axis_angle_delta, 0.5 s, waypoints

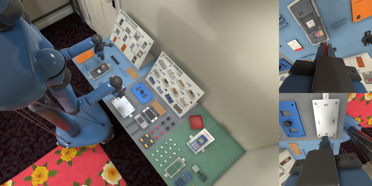R 367 -271 135, 0 0 -100, -99 -15 1, 0. L 461 107 99, 0 0 -100, 55 84 0, 14. Base. Camera 151 -775 1407, 25 31 -92, 79 -62 0

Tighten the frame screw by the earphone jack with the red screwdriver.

right position: 0.0 0.0 0.0; gripper: 0.0
left position: -0.1 0.0 -0.3; gripper: 0.0
base: 0.0 0.0 0.0
